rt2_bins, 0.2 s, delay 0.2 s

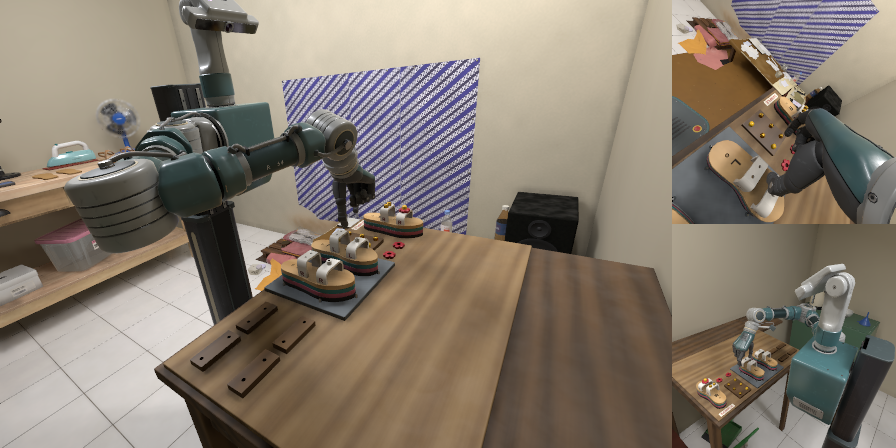R 405 -37 120, 1 1 -100, -11 99 1, 42, tips 15 7 121, 15 84 120, 6 43 74, -10 40 66, -22 39 59. Base. Camera 699 -644 390, -44 81 -39, 89 45 -9

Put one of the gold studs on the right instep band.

0 135 151 107 129 129 165 212 128 135 128 128 122 128 128 128 128 128 128 128 128 128 128 128 128 128
